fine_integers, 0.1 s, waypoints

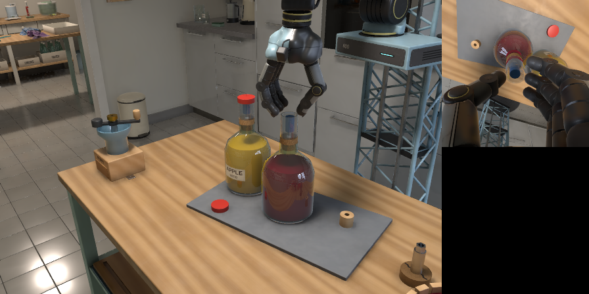R 772 433 299, 1 -6 -100, 59 -81 6, 31, tips 0 -28 176, 30 26 178, 0 26 179, -30 26 178. Camera 1283 1158 600, -38 -83 -42, -90 43 -5
77234,43344,29925,29300,9532,-88,3062,0,-2781,17582,3034,2584,17808,0,2610,17855,-3034,2592,17802

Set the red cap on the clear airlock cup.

77687,43124,31425,29298,9534,-89,3416,0,-3081,17583,3034,2879,17814,0,2910,17854,-3034,2877,17805
